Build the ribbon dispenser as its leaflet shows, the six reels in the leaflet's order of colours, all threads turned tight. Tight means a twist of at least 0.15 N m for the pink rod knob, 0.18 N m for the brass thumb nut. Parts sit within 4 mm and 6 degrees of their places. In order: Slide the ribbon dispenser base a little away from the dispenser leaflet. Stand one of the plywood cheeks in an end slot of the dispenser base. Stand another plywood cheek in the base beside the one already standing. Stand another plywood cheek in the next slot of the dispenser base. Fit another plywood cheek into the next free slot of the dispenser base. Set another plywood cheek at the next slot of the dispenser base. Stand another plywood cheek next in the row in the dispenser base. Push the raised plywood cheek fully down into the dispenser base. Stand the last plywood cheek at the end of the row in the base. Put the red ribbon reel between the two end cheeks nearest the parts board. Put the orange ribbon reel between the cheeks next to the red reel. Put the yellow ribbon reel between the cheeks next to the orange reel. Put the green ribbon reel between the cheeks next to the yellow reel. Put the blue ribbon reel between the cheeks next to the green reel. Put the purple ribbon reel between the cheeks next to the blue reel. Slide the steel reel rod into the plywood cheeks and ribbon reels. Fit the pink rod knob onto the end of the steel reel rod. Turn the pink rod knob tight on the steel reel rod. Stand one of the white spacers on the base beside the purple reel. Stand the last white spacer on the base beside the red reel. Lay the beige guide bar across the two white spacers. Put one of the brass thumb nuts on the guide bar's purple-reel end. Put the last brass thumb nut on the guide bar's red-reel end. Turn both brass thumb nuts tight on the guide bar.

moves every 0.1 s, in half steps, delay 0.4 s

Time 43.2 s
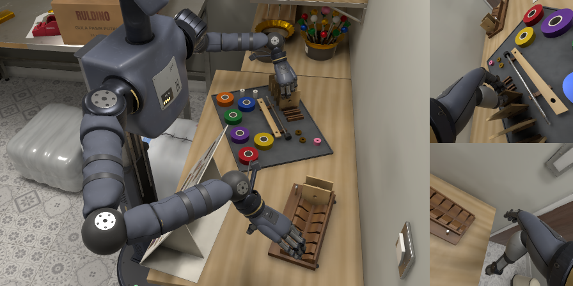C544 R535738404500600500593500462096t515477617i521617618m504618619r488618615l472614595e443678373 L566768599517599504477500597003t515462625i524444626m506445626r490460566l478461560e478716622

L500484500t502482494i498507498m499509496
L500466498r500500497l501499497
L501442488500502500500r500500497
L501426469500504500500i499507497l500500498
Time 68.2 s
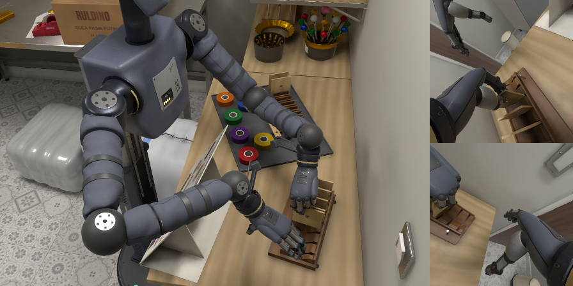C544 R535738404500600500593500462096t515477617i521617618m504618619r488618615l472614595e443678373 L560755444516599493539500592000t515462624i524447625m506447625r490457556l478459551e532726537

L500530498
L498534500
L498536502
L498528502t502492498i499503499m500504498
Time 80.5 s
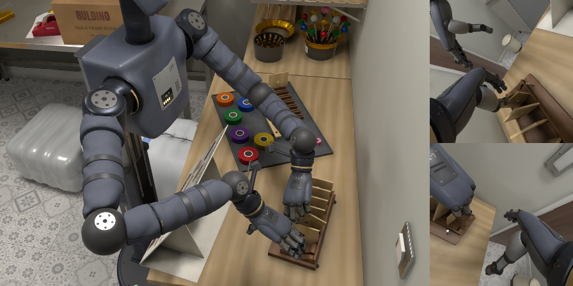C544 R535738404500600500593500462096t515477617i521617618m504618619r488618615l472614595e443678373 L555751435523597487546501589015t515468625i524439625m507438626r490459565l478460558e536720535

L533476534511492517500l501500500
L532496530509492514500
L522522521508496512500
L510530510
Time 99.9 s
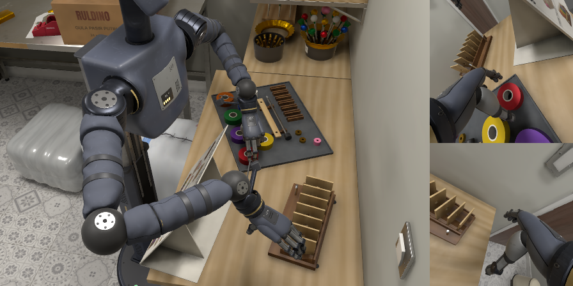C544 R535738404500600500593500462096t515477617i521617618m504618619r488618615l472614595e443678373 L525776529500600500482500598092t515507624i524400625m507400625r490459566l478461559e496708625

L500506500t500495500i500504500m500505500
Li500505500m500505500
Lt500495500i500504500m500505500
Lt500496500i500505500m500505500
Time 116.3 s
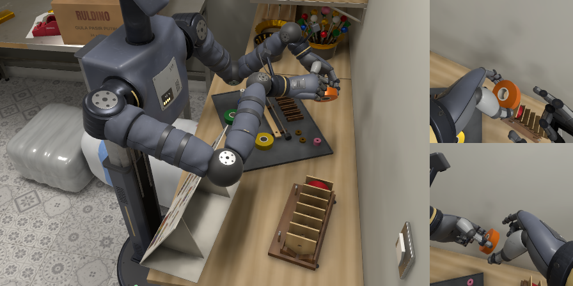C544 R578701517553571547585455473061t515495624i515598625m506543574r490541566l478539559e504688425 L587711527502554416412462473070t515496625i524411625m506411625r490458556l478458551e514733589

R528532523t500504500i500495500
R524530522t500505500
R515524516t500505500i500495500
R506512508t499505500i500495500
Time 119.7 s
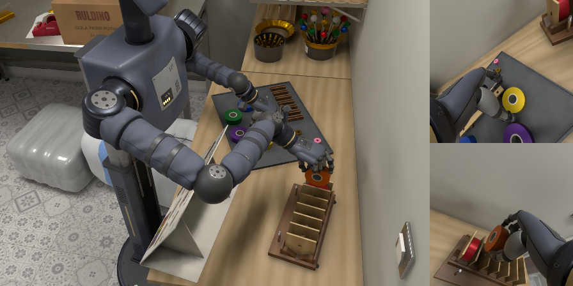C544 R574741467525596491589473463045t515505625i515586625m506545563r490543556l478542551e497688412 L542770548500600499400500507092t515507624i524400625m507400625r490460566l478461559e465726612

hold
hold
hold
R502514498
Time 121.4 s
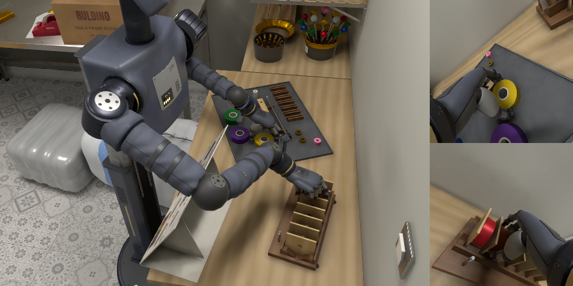C544 R574769465524597490589474463046t515505624i515587625m506545563r490543556l478542551e494702417 L542782548500600500400500508073t515497624i524409625m506409625r490460566l478461559e462728610

R500484500t500496500i500506500m500498507r500499504l500499503 Lr500500497l501499497
R500464500m500498508r500498507l501498505 L500498500m500508500r500500497
R500436500m500500506r500499504l500499503e509464486 L500482500l500500498
R500416502m500501504r500501503l501498503e512452482 L502462498498498500500r500500497l500500498
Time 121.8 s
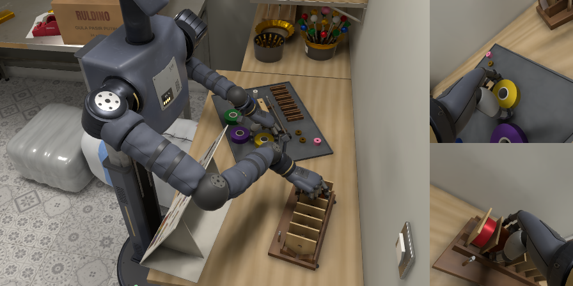C544 R574769465524597490589474463051t515502624i515590625m506545563r490543556l478542551e494702417 L542782548500600500400500508071t515495624i524409626m506409625r490460565l478461559e462728610

R500404510502498498500m500501503r500500502l500499503e510452482 L513434495491494502500
R500404520505496495500t500498500i500502500e507458485 L529412490483490504500r500499497l500499498
R503406531510494492500r500500502e507462489 L551400483472484508500
R503408540512492490500r500500502l500500501e509466496 L567400476460478512500t502484499m500506499r500499498l500499498
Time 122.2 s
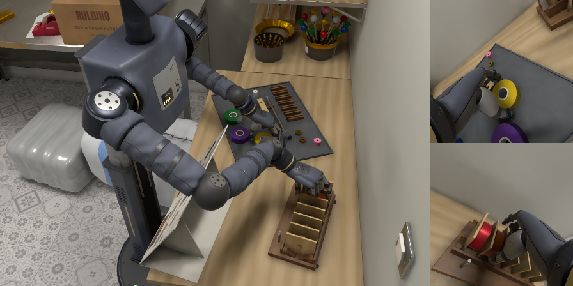C544 R574762465524597490589474463057t515498624i515596625m506542571r490541562l479540556e495698415 L542781548500600500400500508070t515495624i524409625m506410625r490460561l479460556e462727610

R504408556517490487500r500499501e510472502 L576400472454476512500
R504410573522486482500r500499501e510480508 L576400472452476512500
R503418587525484479500e513490517 L574402472452476512500i499510501m500504500r500499499l500499499
R503426595528482478500e513502523 L574402472454474512500
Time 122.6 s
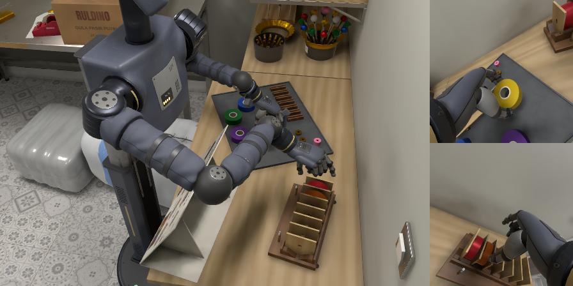C544 R574741470528596495589472465060t515496624i515598625m506543574r490541564l478539559e497689412 L548764546498599487400498500069t515495624i524409625m506412625r490459558l478459553e470728611

R504430599530482478500e514508530 L574402472454474512500
R505434597530482478500e513512532 L574404472454474512500t500486499m500505499r499499499
R506438594530482478500e513514534 L572410471454476512500
R505444585527484479500e512514536 L565416474459478511500
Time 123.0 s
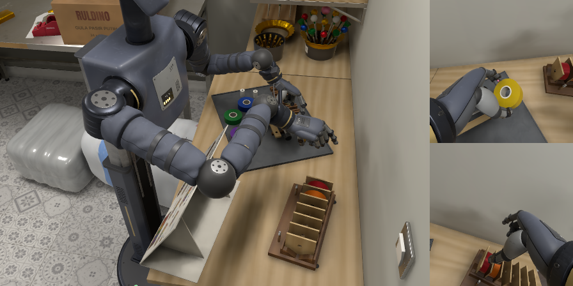C544 R575722485539591512589467469060t515496624i515598625m506543574r490540566l478539559e499684413 L563742538494589454402486485069t516494624i524408625m506412625r490459557l478459552e487733604

R504456564520488484500e508512526 L548436480470482508500
R501472541513492489500e506508520 L527458488481488504500
R498488518 L512480492490494500500
L503494497496498499500
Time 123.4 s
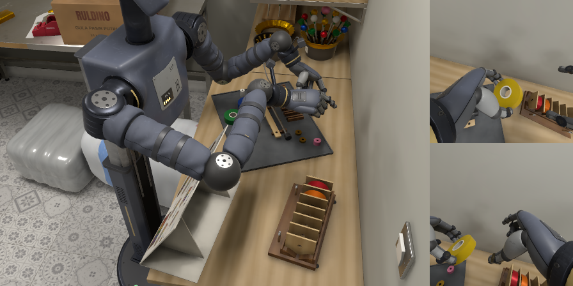C544 R577708507549579536587459472060t515496624i515598625m506543574r490540566l478539559e502686420 L579721531498568426408470475069t515494624i524409626m506412625r490458556l478458551e505735593

hold
R500500498
Lt502486500m500505500r500499500
hold
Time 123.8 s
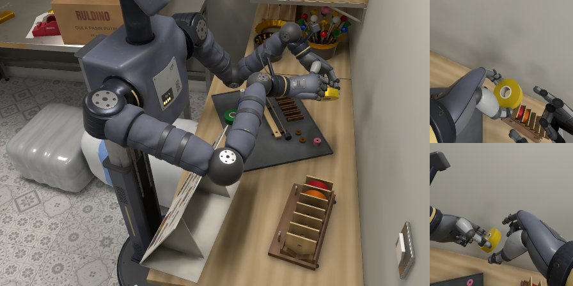C544 R578701517553571547585454473060t515496624i515598625m506543574r490540566l478539559e504688425 L587711528503555416412462472069t515494624i524409626m506412625r490458556l478458551e513734586

hold
R508504500506504501500
R518510504511506505500
R526522512513508505500e505508522
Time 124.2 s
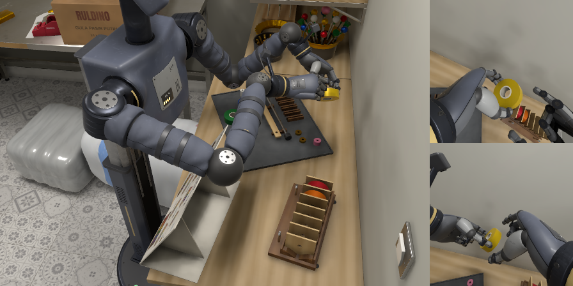C544 R578701517553570547585454473060t515496624i515598625m506543574r490540566l478539559e504688425 L587711528503554416412462472069t515494624i524409626m506412625r490458556l478458551e513734586

R531532517511508505500t500504500i500496500e510496527
R529530519507504504500t500505500i500495500e509498525
R521522517i500495500e505504522
R508512510t500504500i500495500e503506515
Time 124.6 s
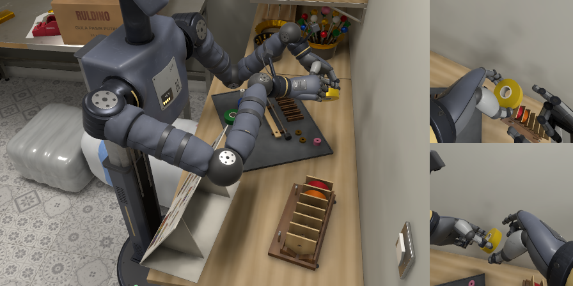C544 R579702517553569549585457469060t515496624i515598625m506543574r490540566l478539559e504689426 L587711527503554416412462472069t515494624i524409626m506412625r490457556l478458551e513734586

R502504502t500504500i500495500e501502504
Rt500504500i500495500
Rt500504500i500495500
Rt501500500i500499500
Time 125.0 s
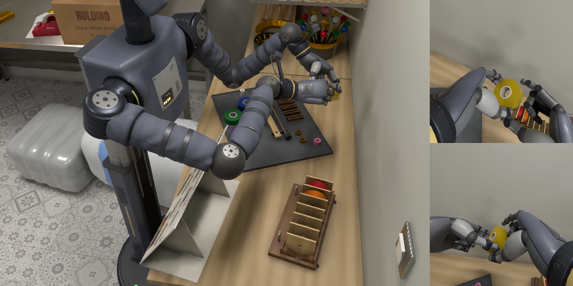C544 R585708521553568551585461464053t515500624i515593625m506543574r490540566l478539559e506690432 L587711528503554416412462472069t515494624i524409626m506412625r490457556l478458551e513734586

Rt500505500i500494500m500500499 Lt501489500i499507500m500503500
Rt501511500i501489500m500500497r500500497l501501498 Lt500496500i500502500m500501500
Rt500515500i501485500l501501497 L500498500502502500500t500501500i500499500m500499500
Rm500500497r500500497 Lt500502500i500498500m500498500
Rt500516499i501484499m500500497r500500497l501501498 L500498502500500500500t500503500i500497500m500497500
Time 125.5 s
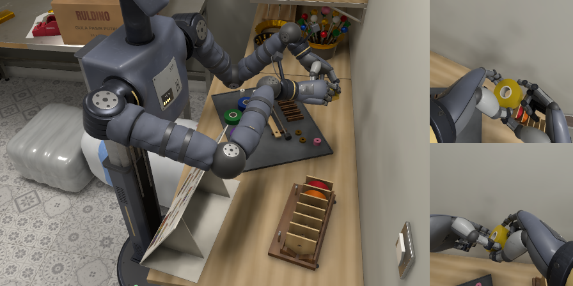C544 R586708522553568551585461464048t515503624i515589625m506543574r490540566l478539559e506690432 L587711528503554416412462472069t515494624i524409626m506412625r490457556l478458551e513735586

Rm500500497r500500497l501500498 L499492512t500504500i500496500m500496500
R498502498m500500497l500500498 L498482526t500512500i500494501m500490500r500502503l500502503
R499510487t501516500m500500497r500500497l500500498 L493472548502504498500t500510500i500494500r500503504l500501503
R498520471 L486472564505510495500t500506500i500498500r500502507l500501504
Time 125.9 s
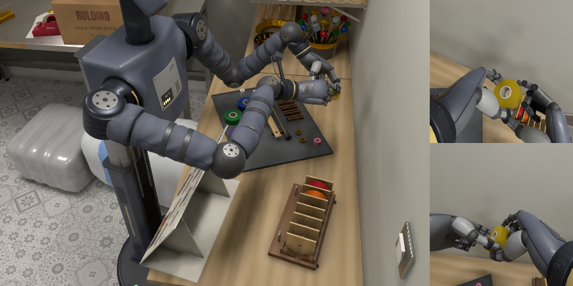C544 R586708522553568551585461464045t515505624i515587625m506544571r490540563l479540556e506690432 L587711528502555417412462472073t515496624i524407625m506410625r490457556l478458551e514734587

R493534447498502502500m500500497r500501497l500501498 L460502569515520489500
R490546428493504505500e475510445 L437536562522532484500i500497499r500500504l501502504
R483550410486506509500e475496439 L422556554525538481500i500495498
R479546401480508514500m500501498r499501499l500501499e475484437 L417562549527540479500r500500502l501501503
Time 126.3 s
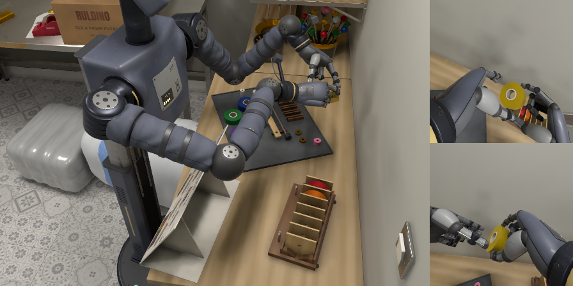C544 R586710520553568551585461464045t514505624i515586625m506544567r490540559l479540554e505690431 L586707535502556417411463474092t515507624i524400626m506401625r490459559l478459554e514732589

R474544396473510519500e478474442 L418568547527540479500r500500502
R473540393466512523500e483466449 L418568547527542479500m501500500
R471538391462514524500r500501499l500500499e483464455 L417568549527542479500
R469538391461516526500e486466464 L417568549529540480500
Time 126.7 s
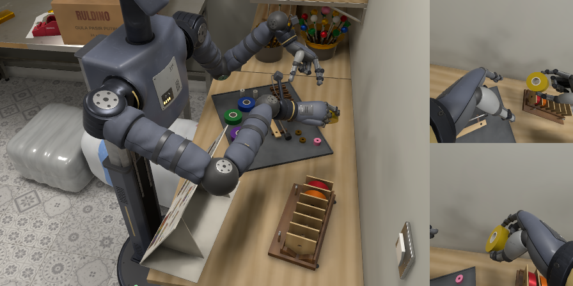C544 R583719503551574544585462464045t514505624i515586625m506544564r490541557l479541552e501692421 L572715549491568427403477490091t515507625i523403627m506400625r490460564l478461558e501733599

R469538393461516526500e487466468 L417568549529540480500
R470540397463516527500e489472475 L416568547527542479500
R476550417471512520500e491492486 L416568547527542479500
R484556443478508514500e493508494 L418570547527542479500
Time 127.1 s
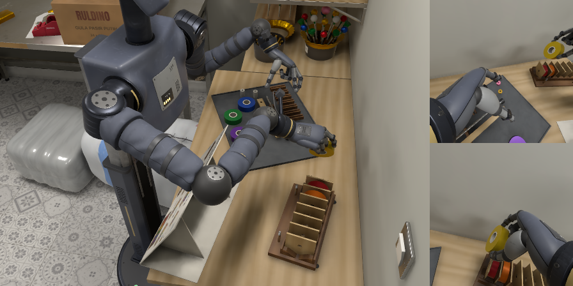C544 R577729479541589519588467465045t514505624i515586625m506545563r490542556l478542551e496686409 L555730560484583447402492517091t515507625i523403627m507400625r490460566l479461559e478735602

R492552472488504508500e497520503 L417570549527540479500
R498540491e501518506 L415570549529540480500
R500522500 L416570547527540479500
L422572544525538481500
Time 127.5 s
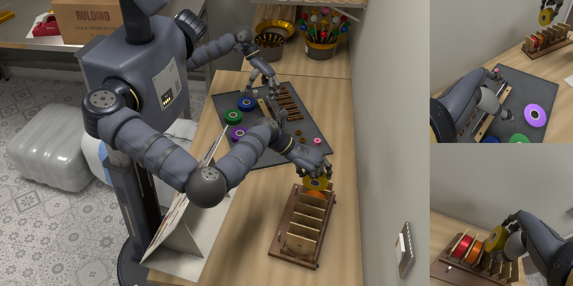C544 R571739459526596494589473463045t514505624i515586625m506545563r490543556l478542551e493682404 L537745571485594470410500544091t515507625i523403627m507400625r490460566l479461559e453732601

R500500500 L442572532520528486500
L465568519512518490500
L486556509507510495500e491506477
L495542505
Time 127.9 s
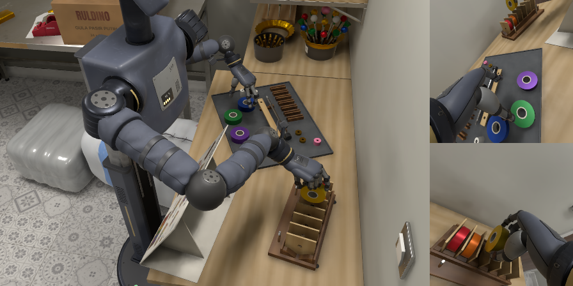C544 R570746456524597490589474463045t514505624i515586625m506545563r490543556l478542551e493685404 L519760582494599492427502568091t515507625i523403627m507400625r490460566l479461559e432724595

L500522500
hold
hold
hold
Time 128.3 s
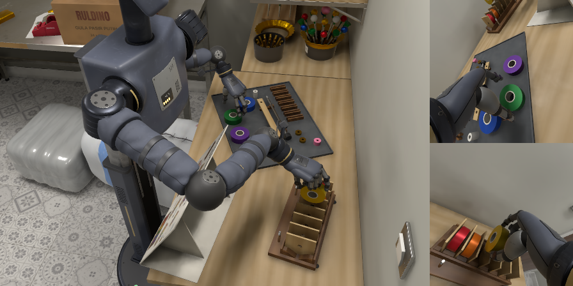C544 R570746456524597490589474463045t514505624i515586625m506545563r490543556l478542551e493685404 L513774586500600500435500576091t515507625i523403627m507400625r490460566l479461559e424721589

hold
L500514500
L500528500498500500500t500497500i500497499m500504500
L500534500t500496500i500498499m500505500
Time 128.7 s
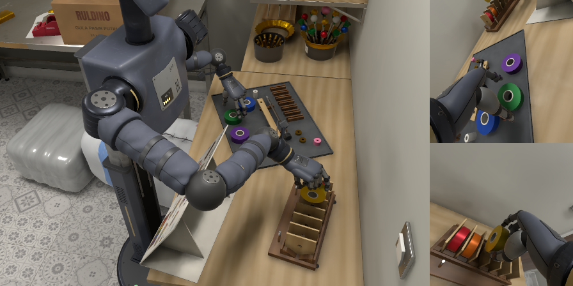C544 R570746456524597490589474463045t514505624i515586625m506545563r490543556l478542551e493685404 L513775586500600500435500576091t515507625i523403627m507400625r490460566l479461559e424721588

R500502500 L500530500i500498499m500505500
R502516500500502500500t502516499 L500518500t500497499i501497498m500505500
R504534501500504502500 Lt500496500i501496498m500505500
R502556500 L500500500t500496500i501496498m500505500
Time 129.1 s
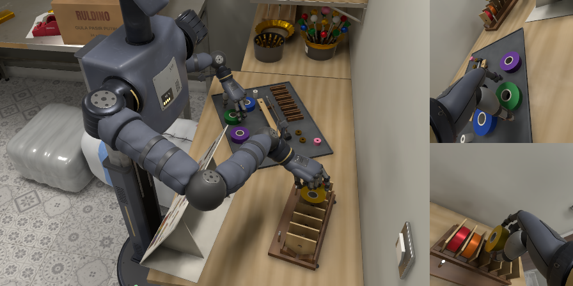C544 R570746456524597490589474463045t514505624i515586625m506545563r490543556l478542551e493685404 L513779586500600500435500576088t515505625i523403627m507402625r490460566l479461559e424722587

R502570500e500536518 Lt500495500i500491498m500505500
R498572502e500534518 Lt500495500m500505500
R500562500e498532516 Lt500496500m500501500
R498550500e497530514 Lt500496501i500498500m500502500r500500499
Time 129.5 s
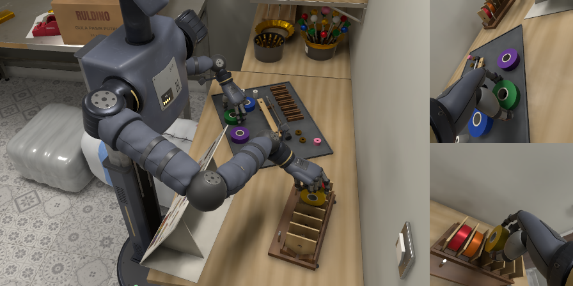C544 R571751456523597490589475461045t515505624i515586625m506545563r490543556l478542551e493687406 L513782586500600500435500576079t515501624i524405627m507408625r490460566l479461559e425723586

R500536500t500512500i500489500e498520510 Lt500490501i500503501m500505500r500500497l500500498
R500522500500500498500t500504500i500496500 Lt500486500i500506501m500508499
Rt500499500i500501500 L500498500i500505501r500500497l501500497
Rt500498500i500502500 L500484500m500510499r500500497
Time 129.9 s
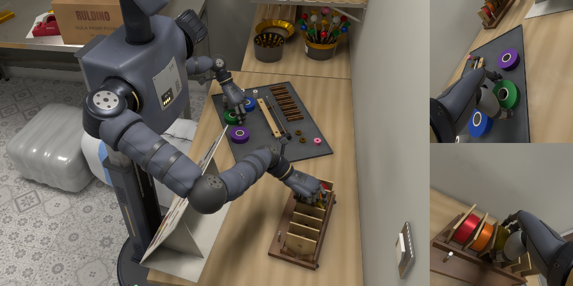C544 R571766456523597489589475461045t516505624i515586625m506545563r490543556l478542551e493695409 L513782586500600500435500576078t515498624i523399626m507410625r490460566l479461559e425723586

R498500500t500497500i500503500 L502468498500498500500i500502501m500512499l501499498
Rt500496500i500504500 L512444490497492503500t499489500r500500497l501499498
R498498500t500494500i501508500m500499505r500500503l500499504 L527426479490486508500l500500498e519506517
R500482500m500498507r500499504l500499503 L552422462483476513500r500499497l500500498e545526520
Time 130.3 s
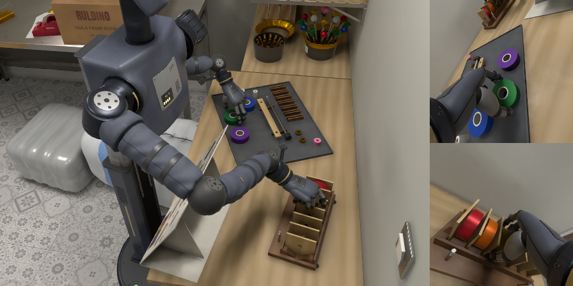C544 R571769456524597490588474461048t516504624i515588625m506545563r490543556l478542551e493698411 L513782586500600500435500576072t516494625i523404627m507409625r490460563l479461557e425723586

R502464500i500504500m500499509r500498507l501498506 L573428449478468518500e567538529
R502436502m500500506r500499504l500500503 L583432443473462521500t499487500m500512499r500499497l500499498e579528549
R502414509t500498500i500502500m500501504r500501504l500500503 L585434441473460521500e587526542
R501402521505496497500r500500502l500500502 L583434441473460521500
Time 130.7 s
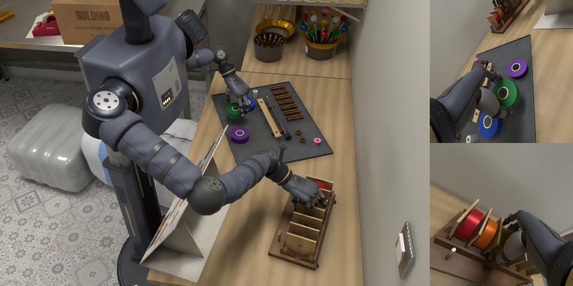C544 R570769456524597490588474461056t515498624i515594625m506544565r490542558l478541553e492698411 L517769583496600495430501571072t515494625i523405627m507410625r490460560l479460554e426723589

R503404533510494494500i500501500r500500502e507456489 L581434438473460521500r500499499l500499499
R506408555515490489500m500500501e511464498 L581434438471460520500
R509410578520486484500r500499501l501500501e514474509 L581434438473458521500
R508418592523484481500r500499501e514490518 L581436440473458521500r500499499
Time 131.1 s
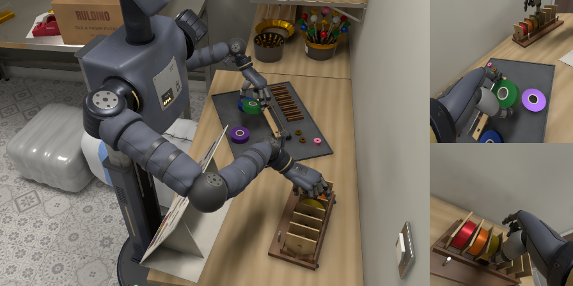C544 R571754458524596490588474461060t515496624i515598625m506543573r490542563l478540557e493691408 L534755570486596474413501549072t515494625i523405628m507410625r490459557l478459552e442729597

R509422596523484481500e516494522 L581436440473460521500
R509426598525484481500r500500501l500499501e518500529 L579436440471460520500
R511426599525484479500e520498531 L579436440473460521500
R509428598525482479500e521500535 L580436438473460521500
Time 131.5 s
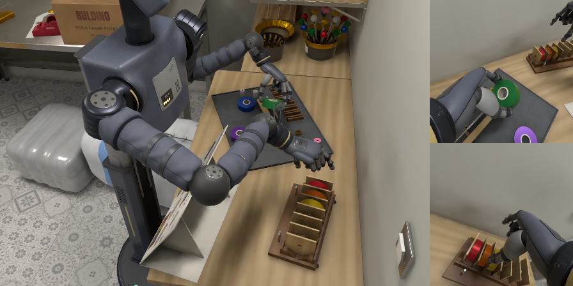C544 R572734472534594504589470465061t515495624i515598625m506544574r490541565l478540559e495684407 L551740556484586452403494522072t515494625i523405628m507410625r490458556l478458551e465737597

R511426597525482479500e520500537 L577436439473460521500
R510430592525484481500e519506541 L572440442473462519500
R507436586522486482500e518502539 L565444447476466517500
R506454565517490487500 L550458460483474513500
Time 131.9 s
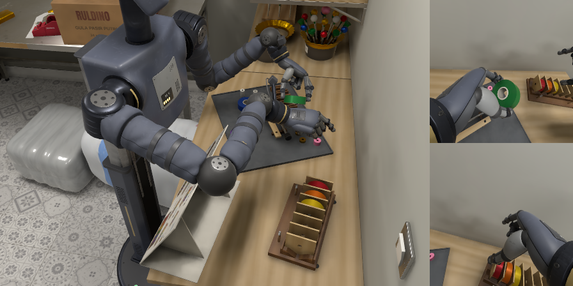C544 R575718494545586525588463470061t515495624i515598625m506544574r490540566l478539560e499683413 L569726542489572431402481496072t515494625i523405628m507410625r490457556l478458551e488740591

R503470540510492490500 L530474474490484508500
R500486518505496495500 L513488489495492503500
hold
L498498500
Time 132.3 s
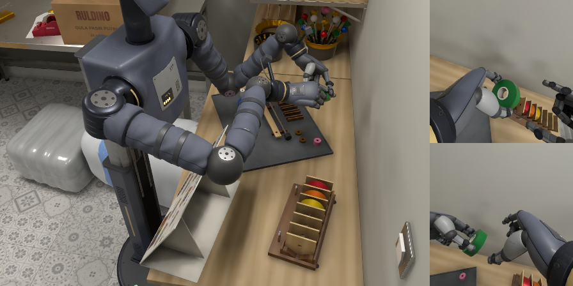C544 R577703513552574544586456473061t515495624i515598625m506544574r490540566l478539560e504683421 L584713530499557418409465476072t515494625i523405628m507410625r490457556l478458551e509739580

hold
hold
R509508504504502501500
R519518508510504502500
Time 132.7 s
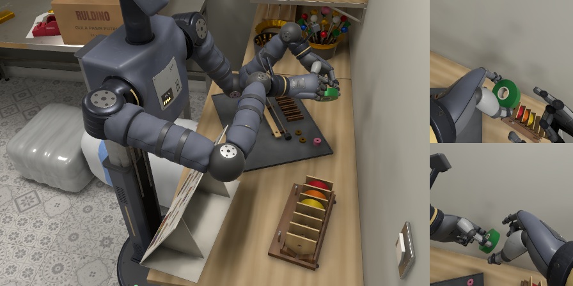C544 R577701517553571547585454473061t515495624i515598625m506544574r490540566l478539560e505683424 L587711528503555416412462472072t515494625i523405628m507410625r490457556l478458551e514738576

R525528518510504502500
R530534523506504501500t500505500i500496500 Lt501488500
R526532522t500506500i500495500
R519522517t499506500i500495500e505506522
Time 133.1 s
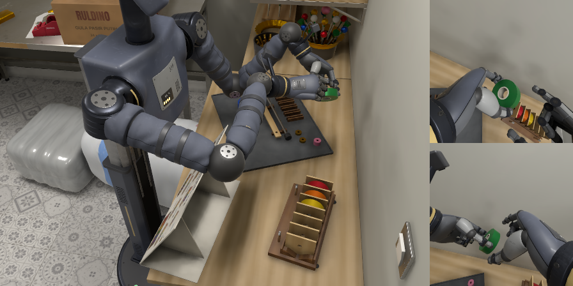C544 R579702518553570548585456471061t515495624i515598625m506544574r490540566l478539560e505684425 L587711528503555416412462472072t515494625i523405628m507410625r490457556l478458551e514738576

R508510508t499506500i500495500
R502502502502500500500t500506500i500495500
Rt500506500i500495500
Rt500501500i500495500
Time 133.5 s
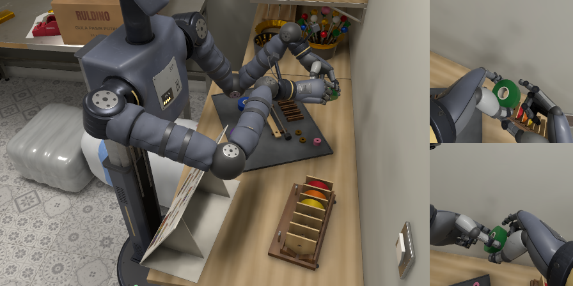C544 R584708522553569550585458468054t516500624i515594625m506544574r490540566l478539560e505689431 L587711528503555416412462472072t516494625i523405628m507410625r490457556l478458551e514738576

Rt500503500i500497500
Rt500509500i500492500m500500498r500500498l501501499 L500500500t499491500m500509499
Rt501515500i501487500m500500497r500500497l501500497 Lt500497500m500503500
Rt501516500i501485500m500500497 Lt500501500i500499500m500499500
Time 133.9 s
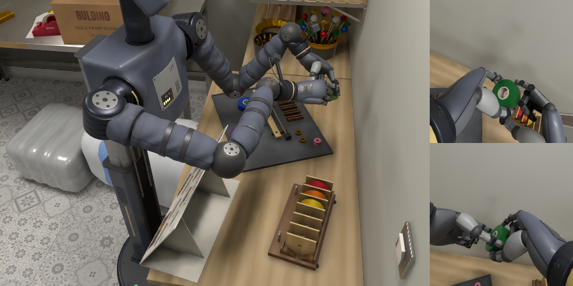C544 R585709523553568550585458468047t515504624i515589625m506544574r490540566l478539560e506690433 L587711528503555416412462472072t516494625i523405628m507410625r490457556l478458551e514738576

Rt501517500i501484500m500500497r500500497l501500497 Lt500502500i500498500m500498500
Rm500500497r500500497l501500497 L500498502t500503500m500497500
Rm500500497 L499490512t500504500m500496500
R500500498m500500497r500500497l500500498 L498480528t500509500i500495499m500492500r500500503l501502502
R499508485 L494472552502498502500i500493498r500501504l501502505e507474561
R498520471498500500500m500500497r500501497l500501498 L486476571507496506500t499506500r500502507l500501504e496458602
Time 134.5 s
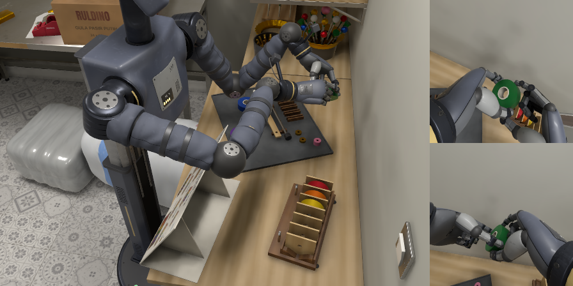C544 R585709523553568550585458468045t515506624i515588625m506544571r490540563l479539557e506690433 L587711528503555416412462472075t516496625i523404627m507408625r490457556l478458551e514738576

R495534450498502502500 L466502580518490510500i500498500r500501504l500501503e468454624
R491544430495502503500m500500497r500501498l500501498 L447534580528486514500i500502500r499500504l500500502e441452626
R488546415493504505500 L436556574533484518500r500500502e431456607
R487544411490504506500 L433562569535482518500r500500502l500500502e428456590
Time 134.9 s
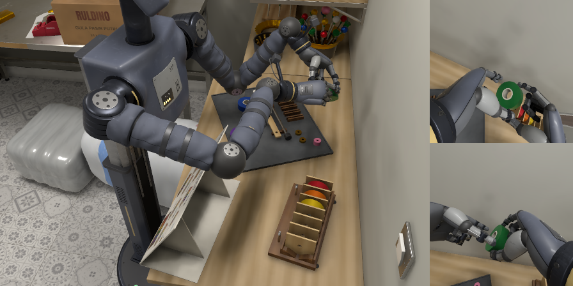C544 R585710522553568550585458468045t515506625i515588626m506544567r490540560l479539554e505690432 L587708533503555416412462472089t516504625i523400626m507401626r490458558l479460553e515736581

R485544404485506511500t500516499m500501499r499501499l500501499 L434566567537482519500i501496499r500500502e429452580
R480542399482510514500 L435566569536482520500i501495498r500500502l500500502e431446571
R472536395478512518500 L435568571536482520500e437452553
R469532391471514520500r500501499l500501500 L435568571536482520500i500499499r500501501l501500501e440454546
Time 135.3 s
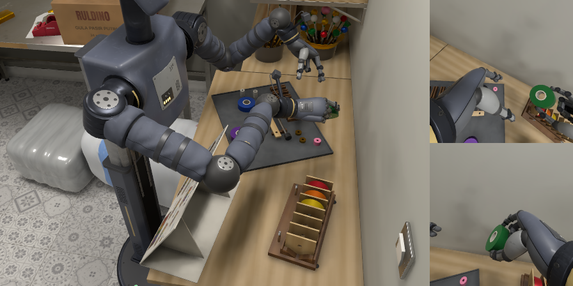C544 R584718508552571547585459468045t515506625i515588626m506544564r491541557l479540552e501693421 L577713551504569428419460457091t515507625i523402627m507399625r490459563l478460557e505726606

R466526388466516523500 L435568569536482520500e446454539
R463524389466516525500 L435568569537482519500e451464528
R463524391465516527500 L435570569536482520500e453478516
R464528394466516525500 L435570569536482520500e459482511
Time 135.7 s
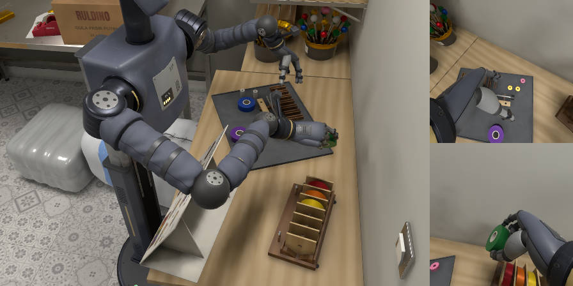C544 R579728486548581534587463467045t514506624i515588626m506545563r490542556l478541551e494690408 L563728567502586449432464436092t515506625i524400626m507399625r490459566l478461559e490716621

R472538416473514521500 L437570570536482520500e467480511
R480552442480510514500 L438572568537482519500e473482510
R491550469490506508500 L440572566535484518500e480486508
R496540489495502503500 L443572563533484518500e487492503
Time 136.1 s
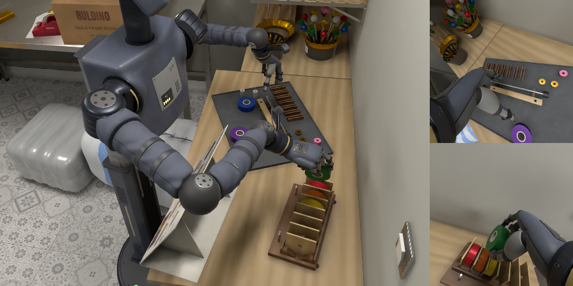C544 R571734461535594507589470465045t514506624i515588626m506545563r490543556l478542551e489681399 L549743583494596473446474420092t515506625i524399625m507399625r490460566l479461559e478709627

R500522500 L457572548524488514500e496500499
R500506502 L473568529515492507500
L489556514507496504500
L497540503
